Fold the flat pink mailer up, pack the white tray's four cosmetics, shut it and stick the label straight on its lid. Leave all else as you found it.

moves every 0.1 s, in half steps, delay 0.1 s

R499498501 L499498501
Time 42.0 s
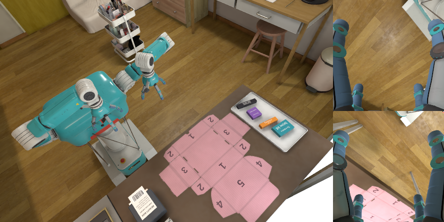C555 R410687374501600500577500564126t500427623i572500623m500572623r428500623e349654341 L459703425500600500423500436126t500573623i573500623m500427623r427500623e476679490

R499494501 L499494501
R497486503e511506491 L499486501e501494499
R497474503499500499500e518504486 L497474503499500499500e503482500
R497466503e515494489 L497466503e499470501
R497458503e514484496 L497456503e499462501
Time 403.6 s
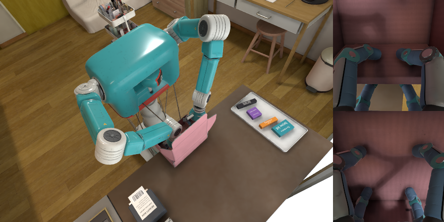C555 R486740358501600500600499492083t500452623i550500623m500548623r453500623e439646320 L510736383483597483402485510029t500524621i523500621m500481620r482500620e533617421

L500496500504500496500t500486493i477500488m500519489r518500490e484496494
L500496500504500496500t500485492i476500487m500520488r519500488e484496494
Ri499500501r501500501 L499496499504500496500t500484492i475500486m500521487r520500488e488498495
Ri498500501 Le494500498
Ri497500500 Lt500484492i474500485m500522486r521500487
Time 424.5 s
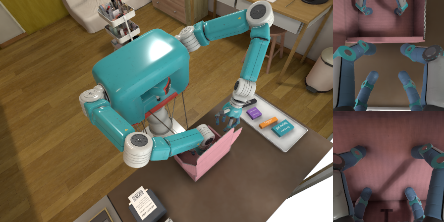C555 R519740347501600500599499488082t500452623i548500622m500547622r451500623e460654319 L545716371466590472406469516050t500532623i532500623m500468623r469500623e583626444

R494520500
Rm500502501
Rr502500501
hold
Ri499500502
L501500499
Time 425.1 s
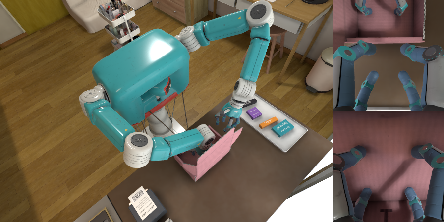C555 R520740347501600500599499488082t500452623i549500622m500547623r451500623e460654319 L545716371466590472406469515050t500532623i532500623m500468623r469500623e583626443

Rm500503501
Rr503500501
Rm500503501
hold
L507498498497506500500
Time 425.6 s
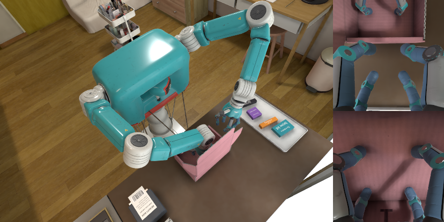C555 R520740347501600500599499488082t500452623i548500623m500547623r451500623e460654319 L545716371466590472406469516050t500532623i532500623m500468623r469500623e583626443

Rm500504501 L517498499491514498500
Rr504500501 L534500501483528493500
L551502500472544489500
L564504500465554488500
Rm500505501 L571502499462560488500e521552546
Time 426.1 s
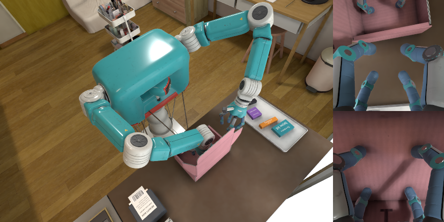C555 R520740347502600500599498488082t500452623i548500623m500547623r451500623e460654319 L552716370464588468410477538050t500532623i532500623m500468623r469500623e586632449

L567502490467554489500e514544529
L560500478474540490500e510542506
Rm500505500r505500501 L549500466484524494500
L534500455494510498500
Ri499500501m500506500 L513498452499504499500
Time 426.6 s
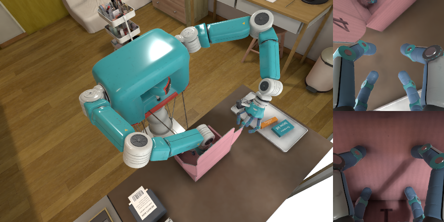C555 R520740347502600500599498488082t500452623i548500623m500547624r451500623e460654319 L570717365457582461433500574050t500532623i532500623m500468623r469500623e590646452

L490498457
L470498473
Rr505500501 L460498497
L456498517
Ri498500501 L454500531e498474517
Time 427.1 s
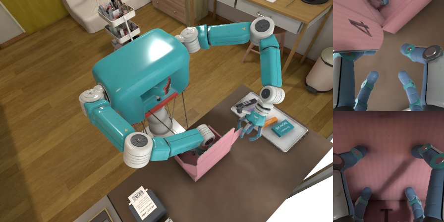C555 R520740347501600500599499488083t500452623i549500623m500548623r451500623e460654319 L565717358457582462434500575050t500532623i532500623m500468623r469500623e589646447

L449500530e498476514
L443498522
Rr506500501 L441498509504494504500
L440498495509486508500i505500501
Rm500504500 L440498484512476511500
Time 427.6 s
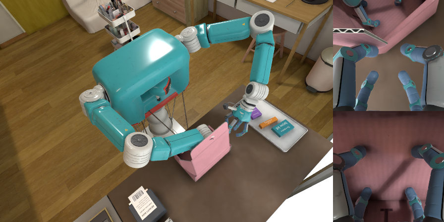C555 R520740347501600500599499488084t500452623i549500623m500549623r451500623e460654319 L550717364457582462431498572050t500532623i528500623m500468623r469500623e588640447

L448498478516468515500i506500501
L463498478516470515500i506500501
L482498484512480511500i506500501
Ri497500501m500502500 L506498502506490505500e496488499
Rm500501500r506500500 L530498527500498500500i504500500
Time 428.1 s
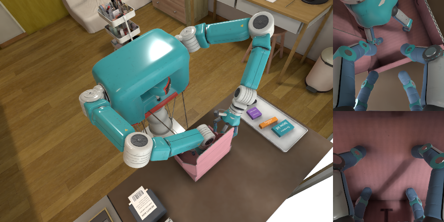C555 R520740347501600500599499488085t500452623i549500623m500550623r451500623e460654319 L540717360456581462418481554050t500532623i532500623m500468623r469500623e585635440

L551498548501498499500
L566500564506492502500
Rm500500499 L571500558510488504500t500508500i508500500m500492500r492500500
Rm500499500 L572500542514486499500t500517500i514500500m500484500r483500500
R493514502 L572500521515488492500t500524500i521500500m500476500r476500500
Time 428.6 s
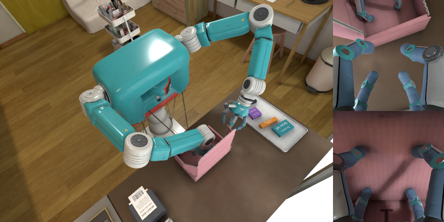C555 R520740347501600500599499488085t500452623i549500623m500550623r451500623e460654319 L554717372458583462415479548052t500533623i536500623m500467623r468500623e588637455

R493500502m500498500r507500501 L571500504515492489500t500520500i518500500m500479500r479500500
R493470502i496500501e499472501 L571502496515496486500
R497430500m500498500 L571502496513496485500
R490408499t500501500i499500499m500498500r499500500 L569500497513494485500
R473412500i501500499r496500499 L569502497515496486500
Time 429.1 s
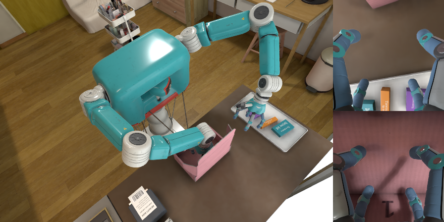C555 R519730347500600500599500489083t500452623i546500624m500548623r458500624e457646318 L576718375470591472409482538102t500558624i557500624m500442624r443500624e588635455

R450430496 L571502496516496485500e494496468
R420454493t500501500r497500500 L569502497515496484500e494496465
R399472490 L569500497513496485500e495502466
R389482487 L571500496513496485500e494504462
R391486478 L569504497513494485500e494508462
